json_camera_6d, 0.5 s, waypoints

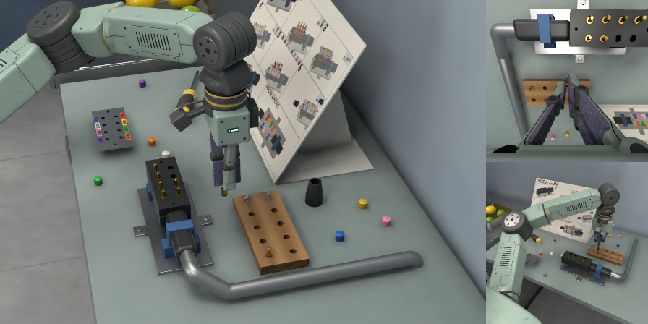R -24 25 1297, 1 80 60, -25 -58 77, 4. Camera 905, 0 -80 -60
{"arm": {"position": [-0.024, 0.025, 1.297], "rotation": [-0.967, 0.157, -0.201, -0.255, -0.579, 0.774], "gripper": 0.004}}

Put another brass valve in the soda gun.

{"arm": {"position": [-0.105, -0.013, 1.342], "rotation": [-0.967, 0.149, -0.205, -0.254, -0.581, 0.774], "gripper": 0.000}}
